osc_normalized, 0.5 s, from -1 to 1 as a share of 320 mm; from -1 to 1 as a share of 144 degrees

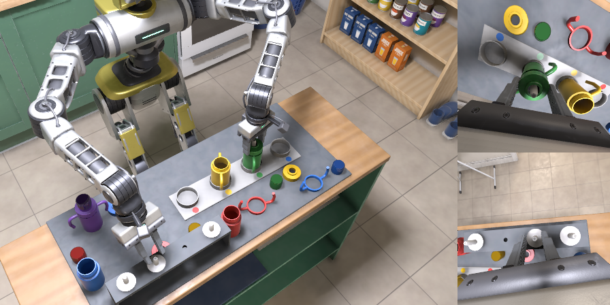R 669 -333 163, 45 7 -89, 14 -99 -1, 31. L 508 105 120, 1 0 -100, 18 -98 0, 57. Base. Camera 1141 -494 1185, -48 38 -79, 58 81 4

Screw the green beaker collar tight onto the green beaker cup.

[0.000, 0.000, 0.000, 0.000, 0.000, 0.000, 0.44, 0.000, 0.001, -0.001, 0.002, 0.002, -0.427, 0.15, 0.000, 0.000, 0.000]
